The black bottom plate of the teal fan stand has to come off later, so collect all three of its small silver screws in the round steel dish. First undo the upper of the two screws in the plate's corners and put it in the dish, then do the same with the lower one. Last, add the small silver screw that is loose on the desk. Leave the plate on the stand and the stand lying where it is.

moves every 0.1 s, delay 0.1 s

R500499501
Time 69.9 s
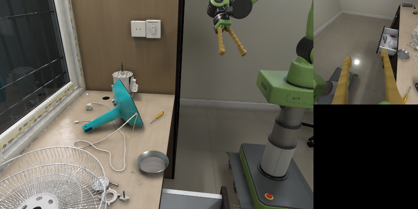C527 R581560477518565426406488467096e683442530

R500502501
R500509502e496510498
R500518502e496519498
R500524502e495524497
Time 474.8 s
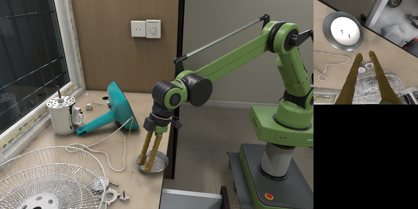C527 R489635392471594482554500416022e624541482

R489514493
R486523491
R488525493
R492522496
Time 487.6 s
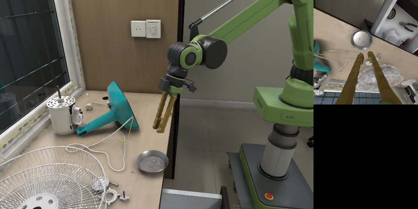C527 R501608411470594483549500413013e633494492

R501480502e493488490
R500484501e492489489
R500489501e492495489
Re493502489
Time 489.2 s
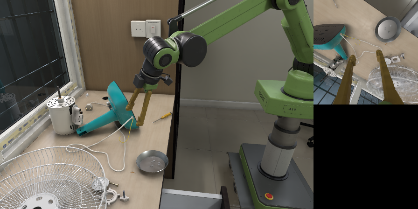C527 R477604425465592519551536421070e618500484

R462510530519500503500
R462512531519501503500
R463514533519501502500
R464515535518501502500
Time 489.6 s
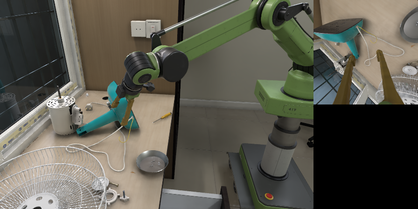C527 R461608437463583543549556434070e606517479

R465517534516501502500
R470519532513501502500
R475522529509501502500
R481524527506501502500
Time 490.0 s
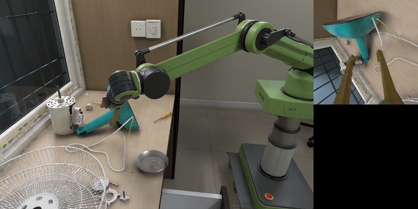C527 R447616451463571560547570446070e596539477

R485523523504500501500
R489520517
R493514513
R497507507
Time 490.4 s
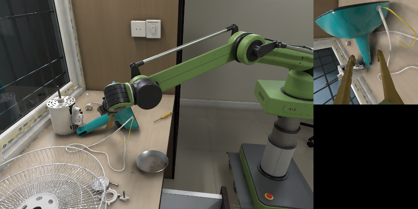C527 R441626459463568563546572449070e591550479

R499502503
hold
hold
hold
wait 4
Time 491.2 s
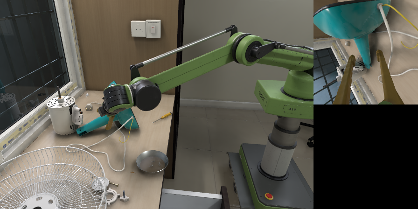C527 R441627460463568563546573449070e590551480

R495504508
R491510515
R489514519
R490513517
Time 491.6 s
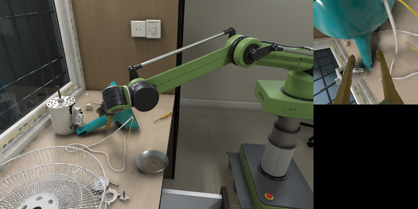C527 R438630464463568563546573449070e589554481

R491513516
R493512514
R494510512
R495510510
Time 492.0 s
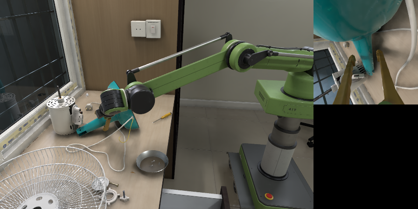C527 R435635470463568563546573449070e587560484

R497506507
hold
hold
hold
R501499501500500500466
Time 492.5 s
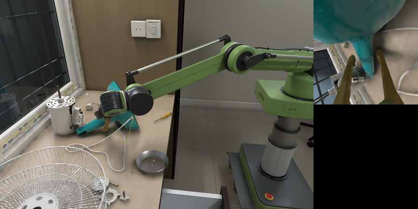C527 R433638472463568563546573449070e586562485

hold
hold
R500499501
hold
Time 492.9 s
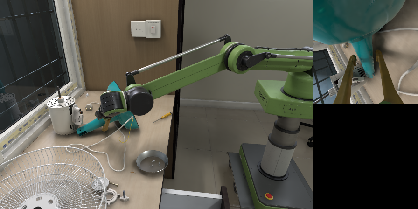C527 R433638472463568563546573449060e586562485

hold
hold
hold
hold
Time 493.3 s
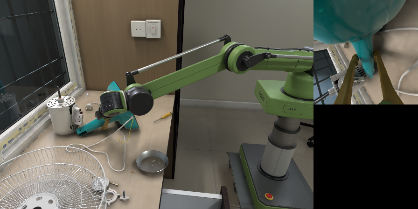C527 R433638472463568563546573449049e586562485

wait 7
R500500501
hold
hold
R502500504
R503500507
R505500510
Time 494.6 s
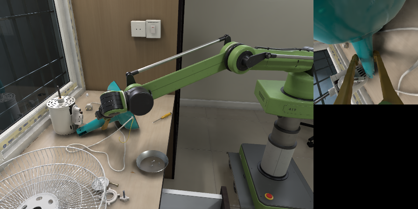C527 R434638472463568563546573449049e586561485

R505500510
R506500510
R506500509
R505500509
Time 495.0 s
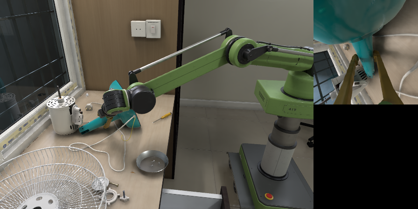C527 R436638475462568563546573449049e587555486

R504500508
R503500505
hold
hold
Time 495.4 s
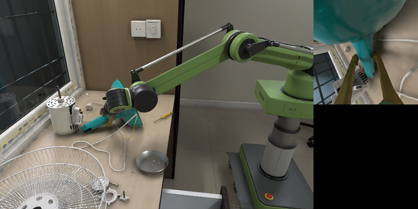C527 R437638478462568563546573449049e587550488

hold
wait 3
R501500501499500500519
hold
hold
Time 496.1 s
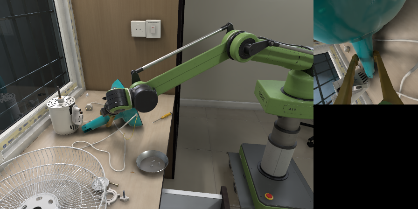C527 R437638478462568563546573449050e587550488

hold
R500499501
hold
hold
hold
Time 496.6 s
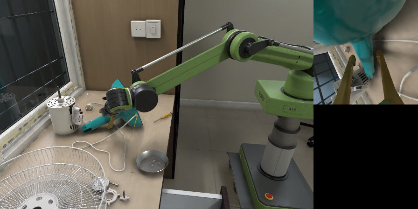C527 R438638478462568563546572449068e587550488

R504491493
R509483486
R513477481
R512476480500500500482
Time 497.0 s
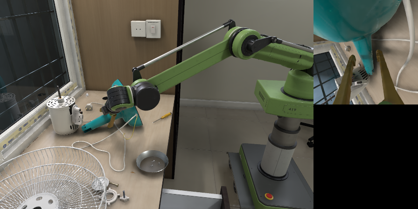C527 R440633474462568563546572449068e589547486

R510472479499501502500
R506469479496501505500
R497469486493502509500
R487472493490503513500
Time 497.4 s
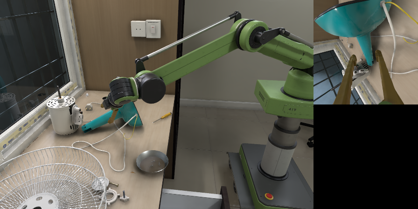C527 R443622465460569561542573446059e593539483

R481474496488504515500
R481474497488503516500
R481476498488503516500
R481478500487503516500
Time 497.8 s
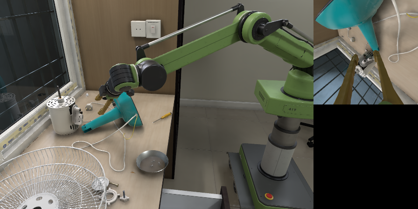C527 R436611463448568552523570432050e595531485

R481480501487503515500
R482482501487503515500
R482484502486503514500
R482485504486502514500
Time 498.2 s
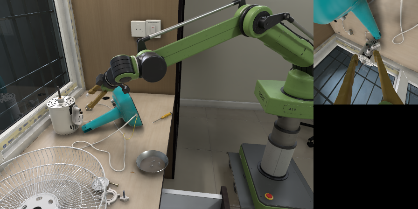C527 R428603462436564542505559419050e597526489

R483487505486502514500
R483488504485502514500
R483490506485502513500
R483492509484502513500
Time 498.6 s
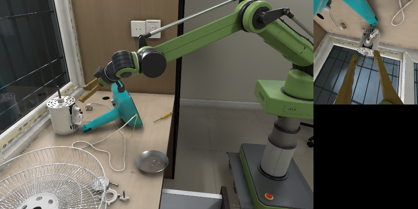C527 R420598464425558532492540409050e597522493

R483494509484502512500
R483496509484501512500
R484497509485501511500
R486497510486501510500
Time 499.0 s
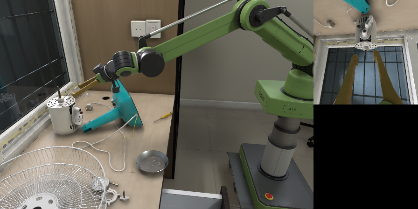C527 R413596467416550522484516403050e596521497

R489497507489500508500
R493498505492500506500
R497498503
R499499502
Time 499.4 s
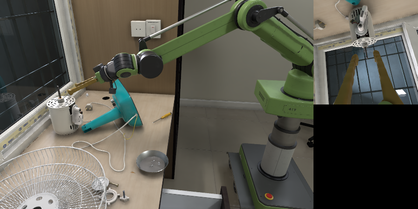C527 R409595470412544516483500402050e595521500

hold
hold
hold
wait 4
R493504503
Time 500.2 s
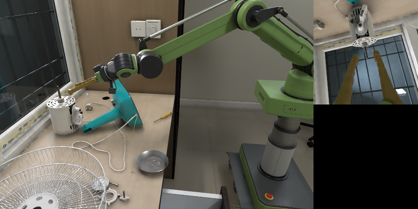C527 R409595470412544516483500402050e595521500

R485509504
R479513506
R478513506
R478514506
